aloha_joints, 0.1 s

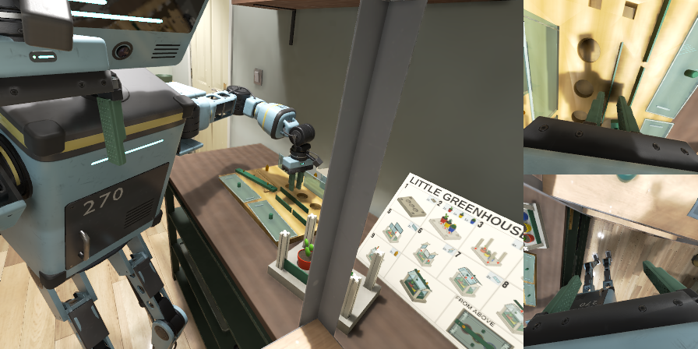R joints 153 46 -84 103 -51 115 -112, 367 -228 466, 0 0 -100, 0 -100 0, 110. L joints 107 101 -97 112 -94 78 -18, 317 553 87, 0 0 -100, -50 -87 0, 24. Torso joints 444. Base. Camera 657 -350 600, -43 79 -44, 86 50 7
[1.865, 1.765, -1.691, 1.963, -1.640, 1.366, -0.320, 0.21, 2.671, 0.797, -1.471, 1.797, -0.897, 2.008, -1.960, 1.00, 0.444, 0.000, 0.000, 0.000]

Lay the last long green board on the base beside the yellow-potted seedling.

[1.842, 1.753, -1.712, 1.953, -1.653, 1.323, -0.315, 0.21, 2.670, 0.796, -1.471, 1.796, -0.898, 2.008, -1.961, 1.00, 0.444, 0.000, 0.000, 0.000]
